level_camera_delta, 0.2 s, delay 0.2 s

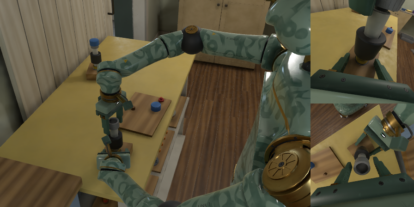R -136 719 828, -1 100 0, -51 0 -86, 64. L -134 840 813, -6 48 87, 100 0 7, 72. Base. Camera 894, 1 60 80, 100 -2 0

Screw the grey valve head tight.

R499501500500500500472 L500506499498500500500 B500500500
